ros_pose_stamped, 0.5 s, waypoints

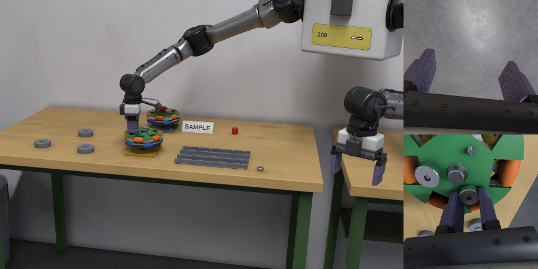R 452 -637 97, 0 0 -100, 73 68 0, 25. L 563 289 210, 0 0 -100, 0 100 0, 94. Base. Camera 1630 685 645, -73 -61 -31, -64 76 2
right_pose: {position: {x: 0.4518, y: -0.6368, z: 0.0974}, orientation: {x: 0.397, y: 0.918, z: 0.000, w: 0.002}}
right_gripper: {position: 0.0245}
left_pose: {position: {x: 0.5629, y: 0.2892, z: 0.2103}, orientation: {x: 0.000, y: -1.000, z: 0.000, w: 0.000}}
left_gripper: {position: 0.0940}
base: {forward: 0.0000, left: 0.0000, turn_left: 0.000}

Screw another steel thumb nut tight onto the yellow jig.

right_pose: {position: {x: 0.4483, y: -0.6398, z: 0.0974}, orientation: {x: 0.567, y: 0.824, z: 0.000, w: 0.003}}
right_gripper: {position: 0.0090}
left_pose: {position: {x: 0.5630, y: 0.2891, z: 0.2104}, orientation: {x: 0.000, y: -1.000, z: 0.000, w: 0.000}}
base: {forward: 0.0000, left: 0.0002, turn_left: 0.000}
